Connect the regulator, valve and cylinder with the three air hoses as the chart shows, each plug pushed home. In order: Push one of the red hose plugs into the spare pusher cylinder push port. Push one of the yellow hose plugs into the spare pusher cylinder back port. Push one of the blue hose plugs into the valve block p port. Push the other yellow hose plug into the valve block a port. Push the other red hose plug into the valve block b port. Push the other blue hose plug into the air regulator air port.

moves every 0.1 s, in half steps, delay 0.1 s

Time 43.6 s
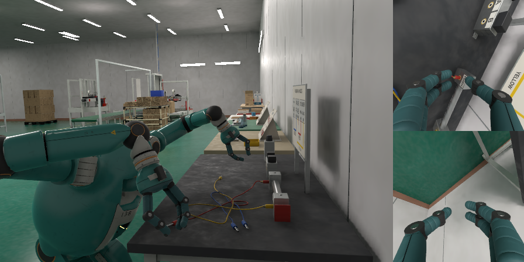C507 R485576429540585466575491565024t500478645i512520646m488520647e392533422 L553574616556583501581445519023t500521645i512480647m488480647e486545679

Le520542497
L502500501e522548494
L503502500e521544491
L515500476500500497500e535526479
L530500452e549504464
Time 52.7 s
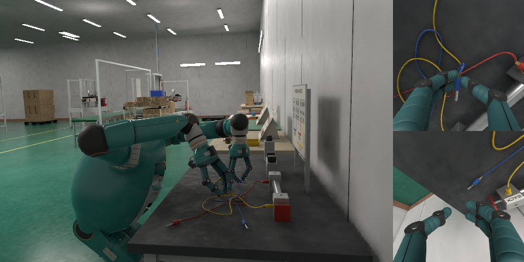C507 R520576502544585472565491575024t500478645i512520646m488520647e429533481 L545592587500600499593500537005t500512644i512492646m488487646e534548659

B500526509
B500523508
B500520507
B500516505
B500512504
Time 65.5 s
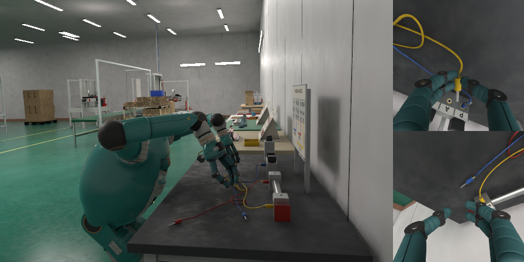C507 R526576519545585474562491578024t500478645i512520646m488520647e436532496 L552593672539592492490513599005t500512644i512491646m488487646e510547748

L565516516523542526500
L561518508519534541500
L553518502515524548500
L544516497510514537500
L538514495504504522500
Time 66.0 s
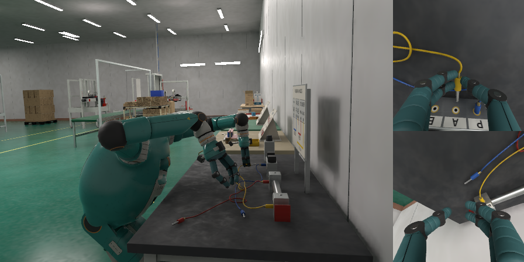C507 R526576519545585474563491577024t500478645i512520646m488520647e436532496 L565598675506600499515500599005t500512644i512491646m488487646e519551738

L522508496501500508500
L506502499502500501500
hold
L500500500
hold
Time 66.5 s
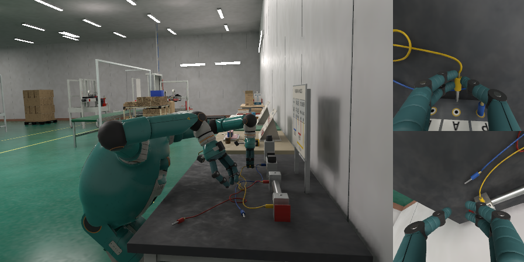C507 R526576519545585474563491578024t500478645i512520646m488520647e436532496 L569599674500600500516500599005t500512644i512491646m488487646e524553732

hold
L511500498
L521502498
L524502495499502502500
L522502496
L522500496
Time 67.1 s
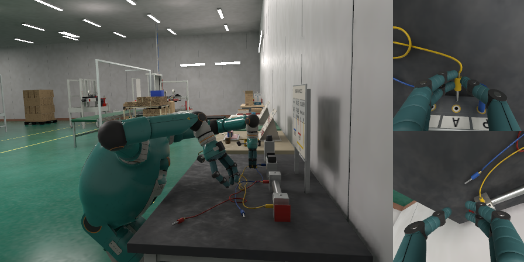C507 R526576519545585474563491577024t500478645i512520647m488520647e436532496 L573600673499600500517500599005t500512644i512491646m488487646e526554729

L521500495
L521500495
L522500496
L524502498
L525504496
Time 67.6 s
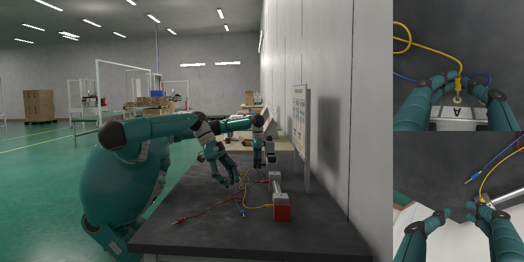C507 R526576519545585474563491577024t500478645i512520646m488520647e436532496 L579600673499600500517500599005t500512644i512491646m488487646e528554725

L529502494e511494478
L535500493
L535502493
L539504494
L534504495
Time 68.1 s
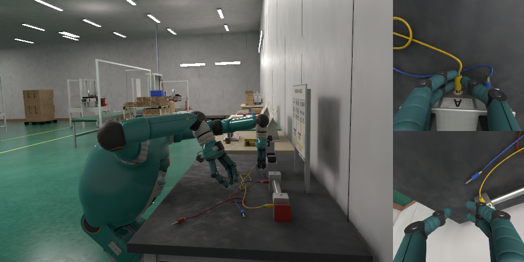C507 R526576519545585474562491578024t500478645i512520646m488520647e436533496 L584600672498600500518500598005t500512644i512490646m488487646e531553719

L528504496
hold
L524504498
L507504500
L492504501
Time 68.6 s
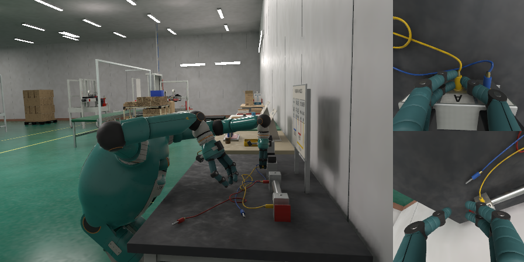C507 R526576519545585474562491578024t500478645i512520646m488520647e436533496 L585600672498600500519500598005t500512644i512490646m488488646e530553720

L490504503
hold
hold
R474502496507514498500 L496504499t500483492
R449504492517530497500 L497504500t500489495i500508496m500509496
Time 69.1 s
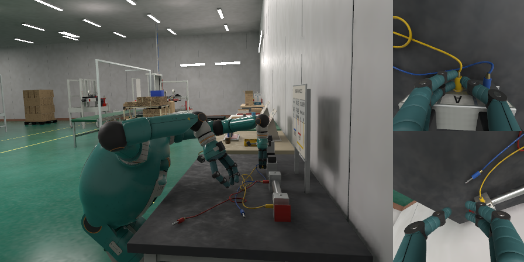C507 R526576518545585474564490577024t500478645i512520646m488520647e434532496 L584600672500600500517500598005t500512644i512491646m488488646e530553721

R435504490526542504500 Lt500500499i500498499m500500499
R437506488531548512500 Lt500509502i500490501m500493501
R439508488530552517500 Lt500510502i500489501m500493501
R442510488529556518500 L496500502t500510502m500493501
R444512489527558514500 L489482505t500504501i500496501m500497501
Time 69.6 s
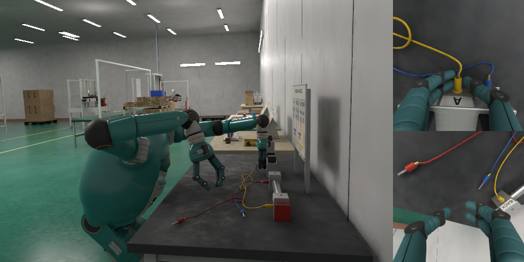C507 R510578516530593480588481544024t500478645i512520646m488520647e425531497 L584600672499600500517500599017t500518645i512484646m488483646e530554721

R444514489522560511500 L479466512500500497500i500499500m500499500
R444516489520560510500 L466450532501500488500t500499500
R444518489519560509500 L458440554504500478500
R445522490517562510500e464498508 L454440566505500469500e439460587
R444528492516562512500 L455450571508500466500e429462587
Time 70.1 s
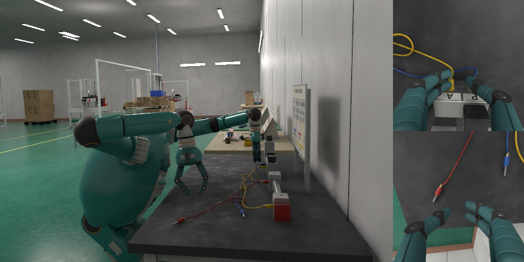C507 R494582513511599490598487485024t500478645i512520646m488520647e416529500 L577590679508600501517497598024t500521646i512480647m488480646e524549732

R444536489515560511500 L457460575506500465500e419468584
R444544489511560508500 L457468580507498463500e402464584
R451544492506550505500 L454470583507498463500
R465538494502534501500 L454476580506500468500
R482522497500518500500 L463486565505502476500
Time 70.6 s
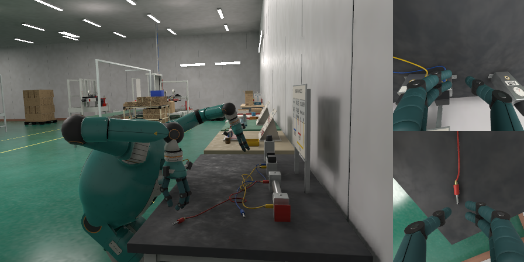C507 R479593510500600500575500434024t500478645i512520646m488520647e405528504 L566578700542590508513485598024t500521646i512480647m488480646e498538755

L473494547503502485500
L487498525
hold
hold
hold
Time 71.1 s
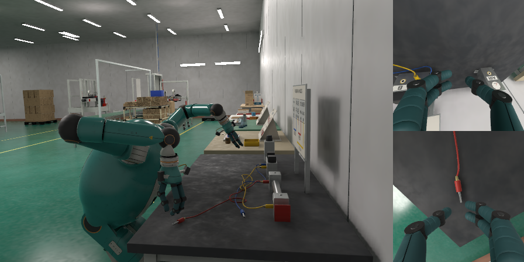C507 R477596510500600500570500428024t500478645i512520646m488520647e403527505 L560576711554584510512481597024t500521646i512480647m488480646e480532762

R512504511500496500500t500504500i500496500m500496500
R524508522500490500500t500503499i500498499m500498499
R529512528500484500500t500510497i500493498m500492498
R529516528500482500500t500502500i500499500m500498500
R526524526500488500500t500508497i500494498m500494498
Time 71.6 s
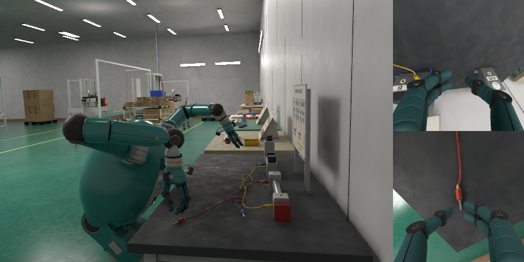C507 R481597514500600500575500434017t500482645i512517646m488517646e408528503 L560576711553584510512481597024t500521646i512480647m488480646e480532762

R522532521500492500500t500498502i500501501m500501501
R512534511t500504499i500496499m500496499
R504532505t500498502i500500501m500500501
R500522503t500502501i500498501m500497501
R500510500t500502501i500498501m500498501
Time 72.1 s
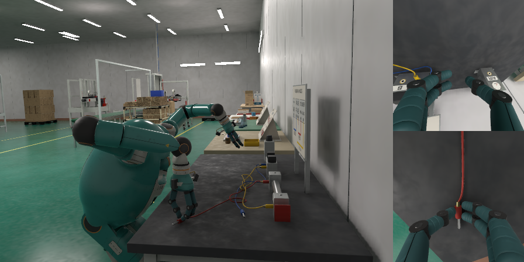C507 R485605519500600500579500439009t500487644i512513645m488513645e416528500 L560576711553584510512481597024t500521646i512480647m488480646e480532762

Rt500498501i500497501m500502501
Ri500496500
Ri500495500
R500502500i500495500
Ri500495500
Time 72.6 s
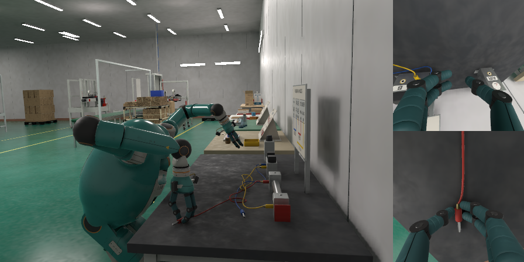C507 R486607519500600500579500439010t500484646i512509647m488514647e416529500 L560576711553584510512481597024t500521646i512480647m488480646e480532762

Rt500502500i500499500m500499500
Rt500510496i500494497m500492497
Rt500518492i500488494m500486495
Rt500522489i500484492m500483493
hold
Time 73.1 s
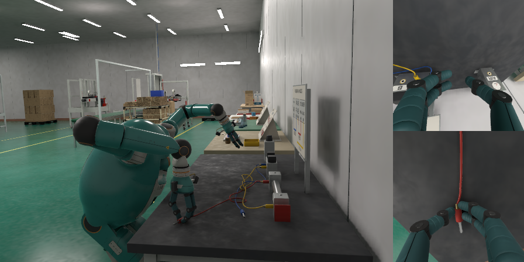C507 R485607519500600500579500439006t500486645i512507646m488513646e416529500 L560576711553584510512481597024t500521646i512480647m488480646e480532762

R500490500
R500476500
R502460501
R504446505e496508499
R507438510
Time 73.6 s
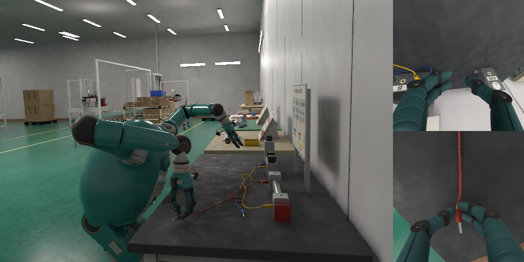C507 R486600519500600500579500439006t500487645i512507646m488512646e415529500 L560576711553584510512481597024t500521646i512480647m488480646e480532762

R509442514
R505464511
hold
hold
hold
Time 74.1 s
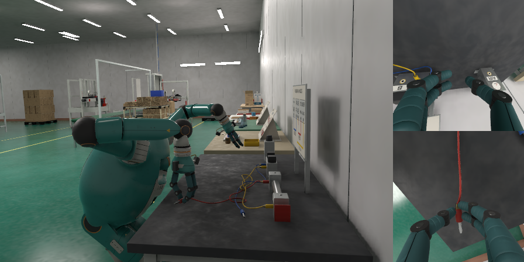C507 R487590521500600500579500439005t500487645i512507646m488512646e416529500 L560576711553584510512481597024t500521646i512480647m488480646e480532762

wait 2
B501504500
B502511500
B504519500
L501504506498500499500 B506525501
B507529501
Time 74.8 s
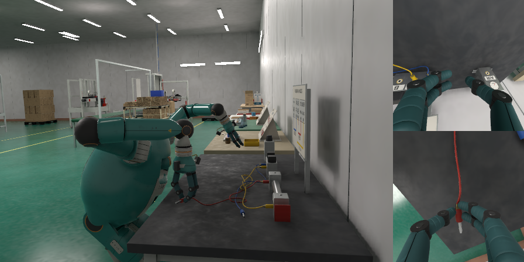C507 R488591525500600500579500439005t500487645i512507646m488512646e417529504 L561576715553584510512481597024t500521646i512480647m488480646e482532766

B506531500
B506530500
B506527501
B505522501
B503515500
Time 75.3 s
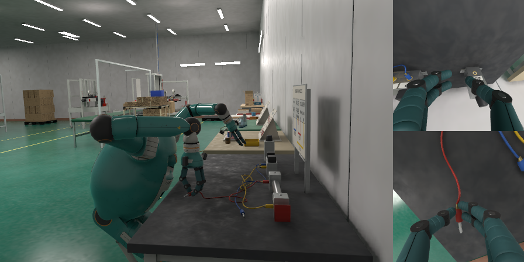C507 R495590543500600500579500439005t500487645i512507646m488512646e425529521 L568576733554584509512482598024t500521646i512480647m488480646e488532784

B501507500
hold
hold
hold
hold
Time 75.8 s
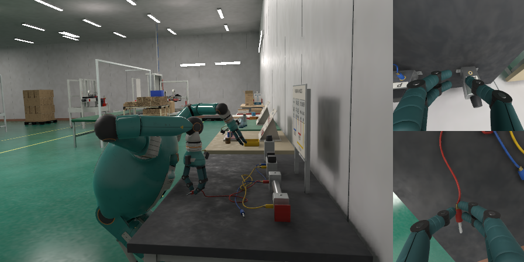C507 R496591545500600500580500439005t500487645i512507646m488512646e425529523 L568576735554584510512481598024t500521646i512480647m488480646e488532786

hold
hold
hold
R513496527500490500500
R528494557500480500500
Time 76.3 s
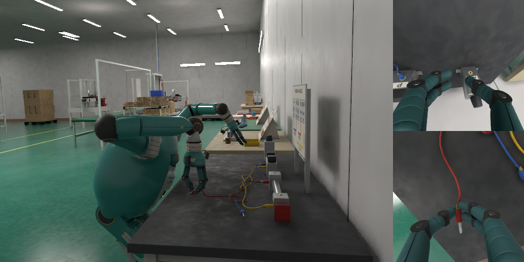C507 R497590545500600500580500440005t500487645i512507646m488512646e425529523 L568576735554584509512481598024t500521646i512480647m488480646e488532786

R540494584500468500500
R544494599502458501500
R544494606503450500500
R545496607501446498500
R547496609501442498500e642518519
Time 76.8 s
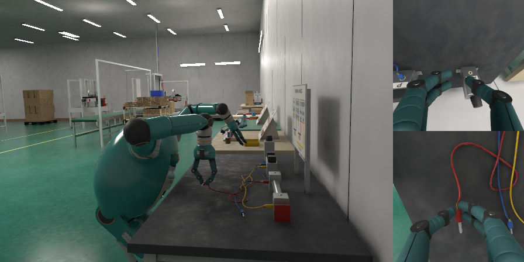C507 R508588571500600500597500474005t500487645i512507646m488512646e450533519 L568576735554584510512481598024t500521646i512480647m488480646e489532786

R545498607503440500500e637516533
R544500606502440497500e627512546
R544502606501438491500
R541502599500440483500
R542502595500442476500
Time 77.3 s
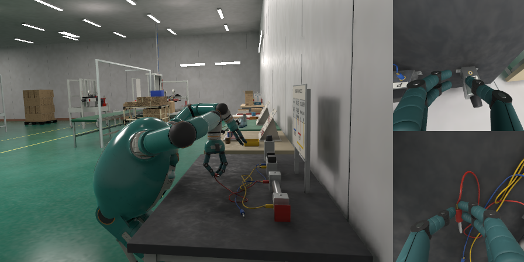C507 R521588603507600500593494537005t500487645i512507646m488512646e492538533 L568576735554584510512481598024t500521646i512480647m488480646e489532786

R540502591503444472500
R540504591504444468500e555508547
R544504589508446466500e544512542
R547506589513448465500e535522530
R551508587522450469500e519536514
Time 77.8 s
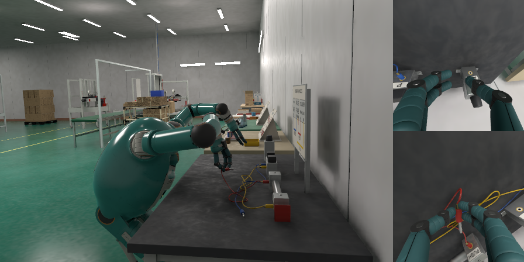C507 R534589629532594515557469576005t500487645i512507646m488512646e507542546 L568576735554584510512481598024t500521646i512480647m488480646e489532786

R556510586530450480500
R564512582531450498500
R574516579529452514500
R586522572527462520500
R588526559523474519500
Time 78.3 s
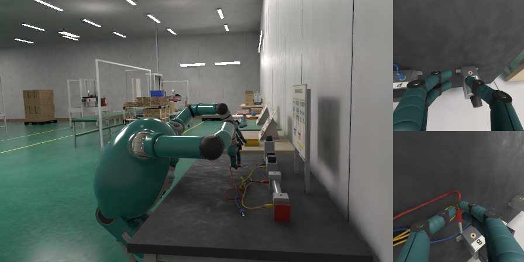C507 R550592650520586548523449583005t500487645i512507646m488512646e513553551 L568576735554584510512481598024t500521646i512480647m488480646e488532786

R577526537517486515500
R558520515509496509500
R530512502
R508504499501500498500
R501500498
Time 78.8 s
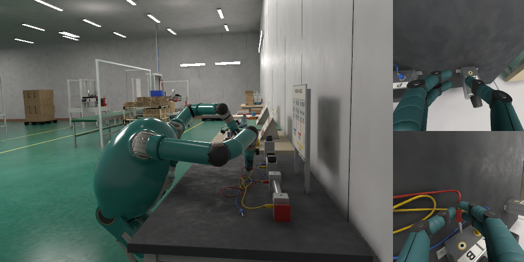C507 R565597658506582557521443579005t500487645i512507646m488512646e519563563 L568576735554584509512481598024t500521646i512480647m488480646e488532786

hold
R503500500
R514502498
R525504496500502500500
R531504495
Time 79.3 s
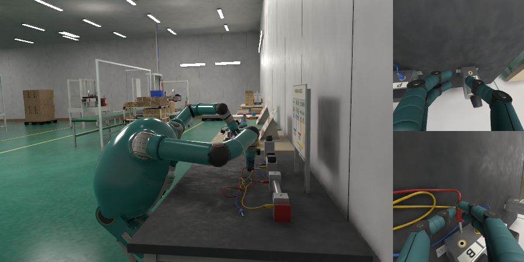C507 R568598657507582557521443579005t500487645i512507646m488512646e519563564 L568576735554584509512481598024t500521646i512480647m488480646e488532786

R531504495e508494516
R527502497
R522500496
R520502497
R522500496
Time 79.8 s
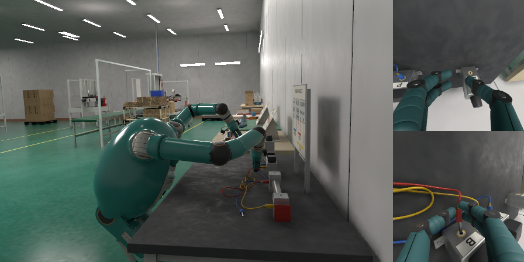C507 R575598656507582557521443579005t500487645i512507646m488512646e521562567 L568576735554584510512481598024t500521646i512480647m488480646e488532786

R525502496
R525502496
R528502496498502499500
R532502494
R535502493
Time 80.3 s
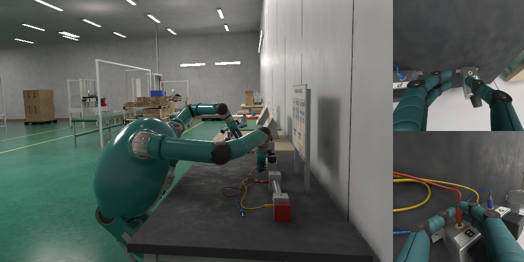C507 R579598656506582557521443580005t500487645i512507646m488512646e522563571 L568576735554584510512481598024t500521646i512480647m488480646e488532786

R541502491
R541502491
R532504494
R532504494
R528504493
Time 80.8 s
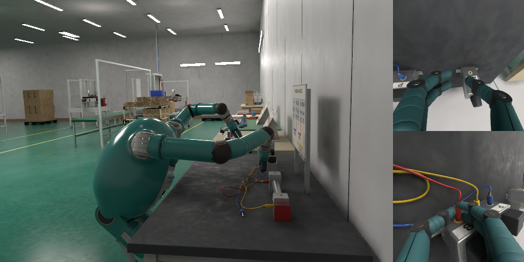C507 R582598655506582557519443580005t500487645i512507646m488511646e523562574 L567576735554584509512481598024t500521646i512480647m488480646e488532786

R511502495
R496502499
R493502500
hold
hold
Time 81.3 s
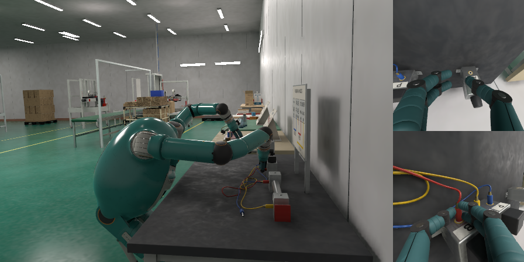C507 R582598655508582557520443580005t500487645i512507646m488512646e523563571 L569576735554584509512481598024t500521646i512480647m488480646e489532786

R497502500500500503500
R499502502t500513493i500492495m500490495
Rt500501499i500504499m500500499
Rt500493500i500512500m500507500
Rt500491501i500513501m500508500
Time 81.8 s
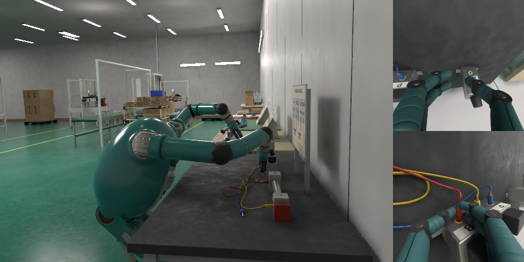C507 R581598655507582557521443580010t500486644i512511645m488514646e522563572 L568576735554584509512481598024t500521646i512480647m488480646e488532786

R497498498t500491501m500507500
R486488485t500496501i500505501m500506501e494488478
R475476467498502499500i500501500m500502500
R462466437491510491500t500501500m500499500
R453464411483518483500
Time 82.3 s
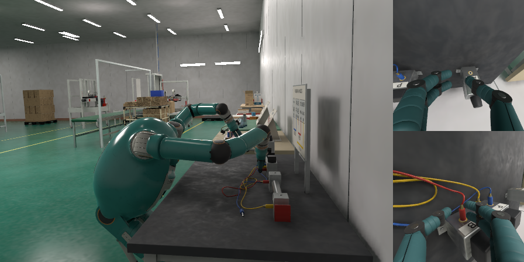C507 R577595650509583555522444580026t500478646i512520647m488522647e521561567 L568576735554584509512482598024t500521646i512480647m488480646e488532786

R453470404474528474500
R458478408466536468500
R460484412465540467500
R462488410468544469500e456452455
R463488401478544479500
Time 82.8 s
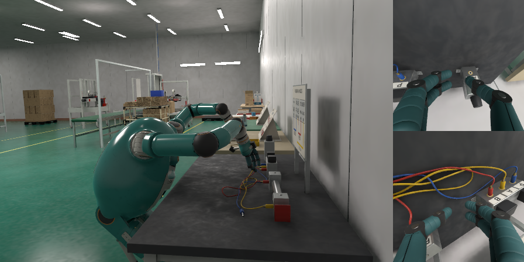C507 R565588621550585519537459584024t500479645i512520646m488520646e505546542 L568576735554584509512482598024t500521646i512480647m488480646e488531786

R465488392491542489500
R465494388501542498500
R465494388505542504500
R467498389506540505500
R468498390508540503500
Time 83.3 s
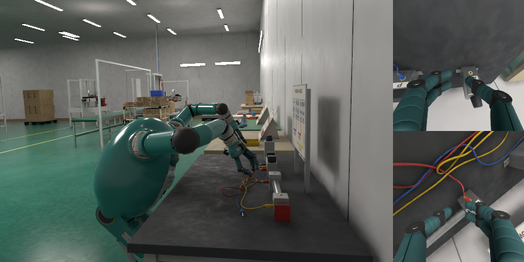C507 R556586590556583497565458563024t500479645i512520646m488520646e485542527 L568576735554584509512482598024t500521646i512480647m488480646e488531786

R468500388509542504500
R468504388507542510500
R471506387510542524500
R472508388516540536500
R476512391518538543500
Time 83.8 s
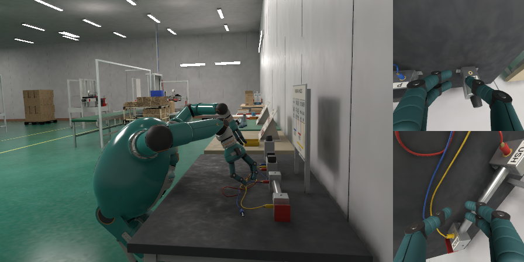C507 R547587558537592487590467527024t500479645i512520646m488520646e466539520 L568576735554584509512482598024t500521646i512480647m488480646e488531786

R476516391520536547500e497498500
R475524392521532543500e502500501
R473528394520528537500
R475530415512522524500
R482526443505516511500
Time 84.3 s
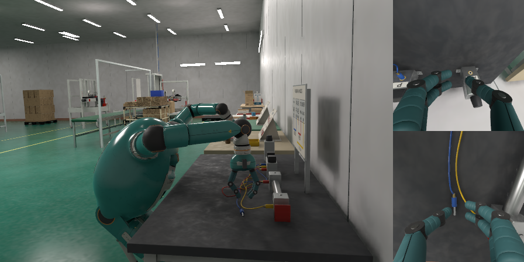C507 R540594530501600500600499497024t500479645i512520646m488520646e465540520 L568576735554584509512481598024t500521646i512480647m488480646e488532786

R490516470
hold
R500500500
R502500501500500500500
hold
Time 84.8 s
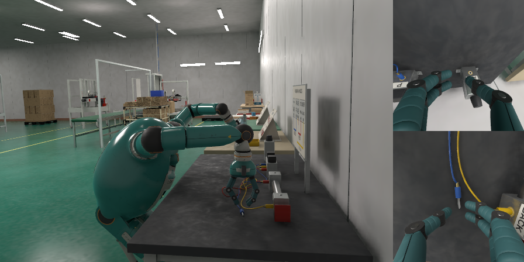C507 R538596526499600500600501493024t500479645i512520646m488520646e464540520 L568576735554584509512481598024t500521646i512480647m488480646e488532786

R500500503t500504500i500496500m500496500
R500506517500498500500t500503499i500498499m500498499
R501514533500496500500t500509497i500493498m500493498
R503526537498496499500t500502500i500498500m500498500
R501536533498496499500t500509497i500493498m500493498
